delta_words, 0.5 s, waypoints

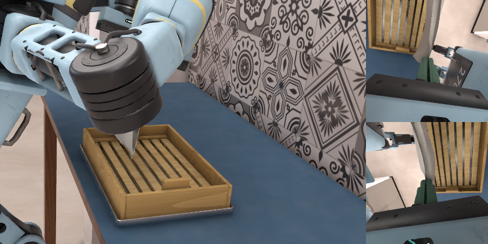R -58 250 879, -31 95 0, 89 29 37, 2. L -133 250 1069, -19 94 -28, -89 -29 -36, 3. Base. Camera 453, 3 32 95, 100 -9 0

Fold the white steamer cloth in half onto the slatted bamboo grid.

R right 10 up 1 near 45 cw 1 tipleft 1 open 2 L right 11 near 45 tipnear 1 open 2 B500500500
